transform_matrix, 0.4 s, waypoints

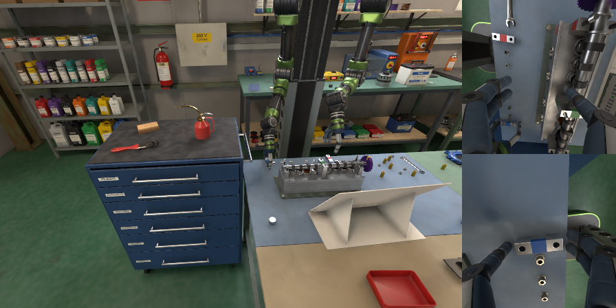R 293 -302 17, -3 1 -100, -100 2 3, 86, tips 0 -52 146, 12 51 147, -12 50 147. L 416 -6 193, -1 1 -100, 100 0 -1, 85, tips 0 52 146, 12 -51 147, -12 -51 147. Base. Camera 1364 -581 802, -83 4 -56, 6 100 -2
right matrix: -0.017 -0.999 -0.029 0.293 -1.000 0.017 0.009 -0.302 -0.009 0.029 -1.000 0.017; gripper: 0.086; thumb: 0.000 -0.052 0.146; index: 0.012 0.051 0.147; middle: -0.012 0.050 0.147
left matrix: -0.001 1.000 -0.007 0.416 1.000 0.001 0.013 -0.006 0.013 -0.007 -1.000 0.193; gripper: 0.085; thumb: 0.000 0.052 0.146; index: 0.012 -0.051 0.147; middle: -0.012 -0.051 0.147
base: 0.000 0.000 0.000

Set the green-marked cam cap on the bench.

right thumb: 0.000 -0.051 0.146
left matrix: 0.007 1.000 0.000 0.509 1.000 -0.007 0.001 -0.083 0.001 0.000 -1.000 0.191; gripper: 0.086; thumb: 0.000 0.051 0.146
